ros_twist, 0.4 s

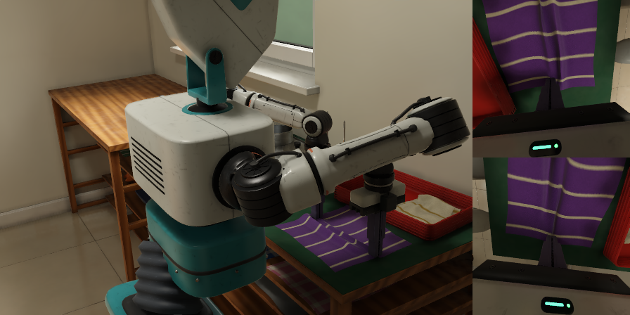R 445 -87 19, 0 1 -100, 100 0 0, 2. L 448 149 19, -1 0 -100, -100 0 1, 2. Base. Camera -364 -935 702, 44 83 -35, 87 -48 -5

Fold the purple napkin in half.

right_twist: {linear: {x: 0.038, y: -0.002, z: 0.068}, angular: {x: 0.00, y: 0.00, z: 0.00}}
right_gripper: {position: 0.001}
left_twist: {linear: {x: 0.030, y: 0.001, z: 0.068}, angular: {x: 0.01, y: -0.03, z: 0.00}}
left_gripper: {position: 0.000}
cmd_vel: {linear: {x: 0.000, y: 0.000}, angular: {z: 0.000}}
